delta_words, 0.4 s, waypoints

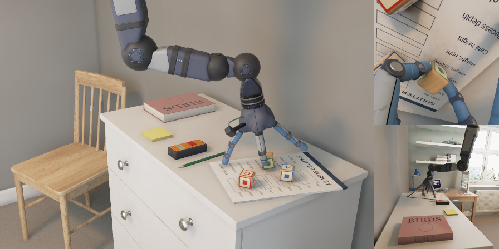R 205 517 1045, 24 97 -2, 11 0 99, 30, tips 0 -22 147, 103 0 138, 0 24 146, -108 0 135. Base. Camera 556, 0 38 93, 100 0 0

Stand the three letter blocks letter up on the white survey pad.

R left 18 down 4 away 2 tipleft 3 close 15t500503499m500494498r499500499 B500500500
